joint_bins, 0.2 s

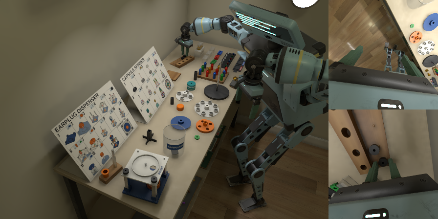R joints 130 94 -122 60 -81 74 -68, 292 -781 33, -1 0 -100, 54 -84 -1, 30. L joints 11 134 36 113 134 -85 41, 398 291 356, 0 -1 -100, 0 -100 1, 110. Torso joints 408. Base. Camera 937 1053 1048, -20 -75 -63, -97 25 1

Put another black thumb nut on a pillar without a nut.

126 127 126 128 131 125 128 69 128 128 128 128 128 128 128 255 128 128 128 128
